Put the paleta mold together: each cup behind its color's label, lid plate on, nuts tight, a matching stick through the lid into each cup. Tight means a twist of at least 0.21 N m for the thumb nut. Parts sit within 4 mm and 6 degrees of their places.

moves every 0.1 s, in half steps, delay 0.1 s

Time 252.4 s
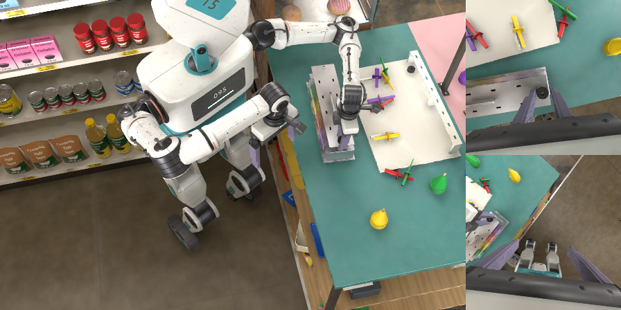C560 R515846451500600500424500435128e450790415 L576908496500600500519500402038e578850570

L500500500500390500500
L500500500500390500500e500500500
L500500500500390500500
L500500500500390500500
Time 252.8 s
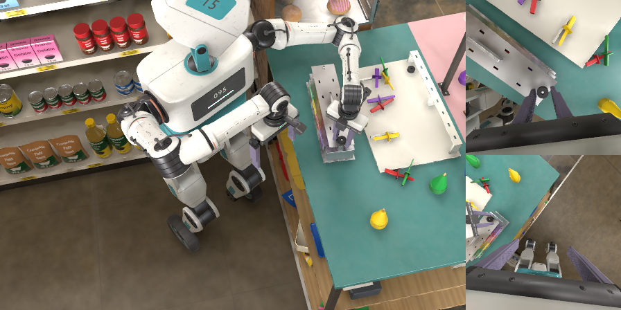C560 R515846451500600500424500435128e450790415 L576908496500600500586500449038e578851570

L500500500500390500500
L500500500501390502500
L500500500499390502500
L500502500500390500500
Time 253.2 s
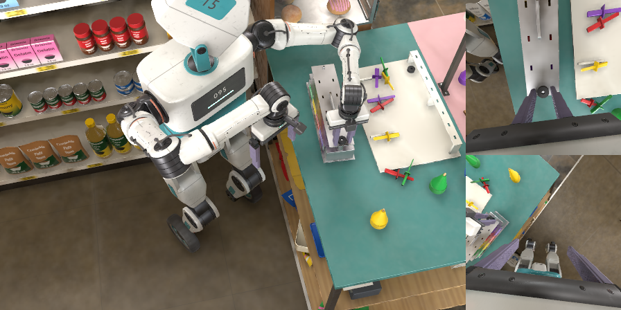C560 R515846451500600500424500435128e450790415 L576908496500600500595500530038e577853570

L500500500500390500500
L500500500500390500500
L500500500500390500500e500500500
L500500500500390500500
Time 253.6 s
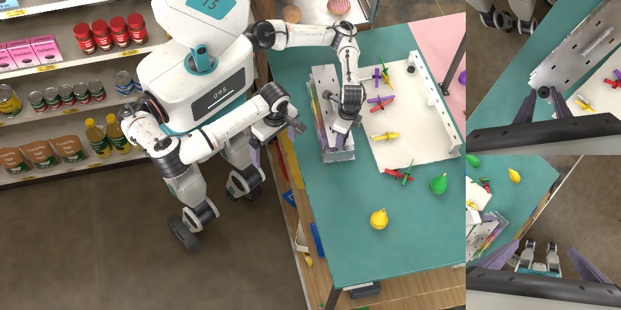C560 R515846451500600500424500435128e450790415 L576908496500600500541500591038e577855570

L500500500500390500500
L500500500499390502500
L500500500499388502500
L500500500500388500500
